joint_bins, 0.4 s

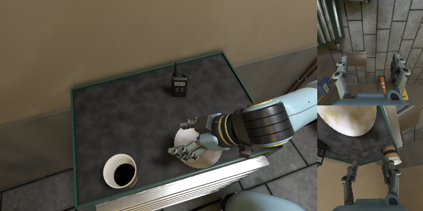R joints -6 24 121 0 -82 43, 443 -399 149, 55 -32 -77, 54 84 4, 65. L joints 50 0 54 0 -104 0, 618 241 163, 0 0 -100, 0 100 0, 104. Torso joints 702. Camera 512 -234 639, -7 -50 -86, -96 26 -7

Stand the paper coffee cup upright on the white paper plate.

138 103 88 116 205 85 255 128 128 128 128 128 128 255 128
